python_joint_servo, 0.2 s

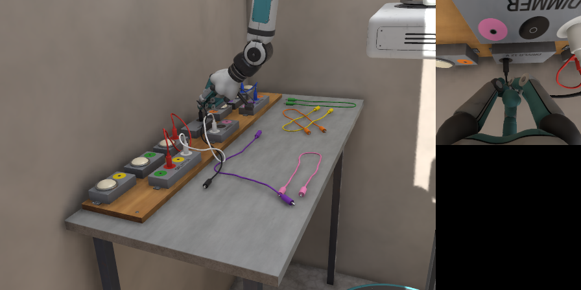R joints 5 55 115 -6 -37 -32, 661 -33 92, 72 0 -69, 57 56 60, 23, tips 0 21 114, -5 4 130, 8 11 146, 15 -17 85, -14 -5 147. Torso joints 884. Base. Camera 78 1074 473, 41 -83 -38, -91 -42 -5
arm.servo_j([0.081, 0.967, 2.008, -0.099, -0.643, -0.567])
arm.gripper.move(0.023)
arm.move_thumb(0.000, 0.021, 0.114)
arm.move_index(-0.005, 0.004, 0.130)
arm.move_middle(0.008, 0.011, 0.146)
arm.move_ring(0.015, -0.017, 0.085)
arm.move_little(-0.014, -0.005, 0.147)
torso.move(0.884)
base.move(0.000, 0.000, 0.000)

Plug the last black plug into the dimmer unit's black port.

arm.servo_j([0.026, 0.798, 2.114, -0.074, -0.479, -0.516])
arm.gripper.move(0.024)
arm.move_thumb(0.000, 0.023, 0.112)
arm.move_index(-0.014, 0.004, 0.121)
arm.move_middle(0.008, 0.012, 0.147)
arm.move_ring(0.012, -0.017, 0.093)
arm.move_little(-0.013, -0.005, 0.146)
